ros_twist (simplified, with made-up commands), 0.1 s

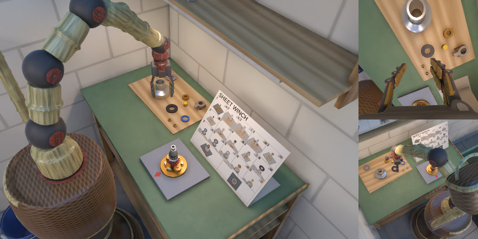R 573 233 152, 0 -2 -100, 95 -33 0, 73. Base. Camera 128 -777 1104, 33 61 -72, 88 -47 0

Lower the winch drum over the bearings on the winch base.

twist: {linear: {x: 0.078, y: 0.224, z: 0.005}, angular: {x: 0.00, y: 0.00, z: 0.00}}
gripper: {position: 0.073}
cmd_vel: {linear: {x: 0.000, y: 0.000}, angular: {z: 0.00}}
